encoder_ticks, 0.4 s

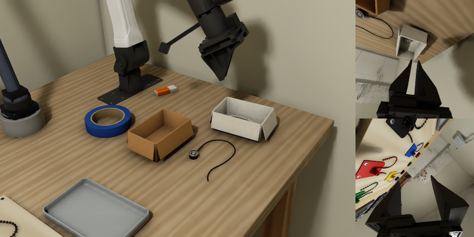R joints -42 -58 161 22 42 10, 277 -318 94, 90 18 -39, 8 82 56, 75. L joints -2 -12 117 47 100 16, 355 328 112, 46 19 -87, -36 93 1, 14. Camera 854 -343 517, -59 61 -53, 74 68 -3
1573,1393,3880,2299,2531,2160,75,2022,1913,3375,2583,3183,2233,14

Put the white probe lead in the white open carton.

1573,1393,3880,2299,2531,2160,75,2067,1791,3389,2622,3229,2259,75
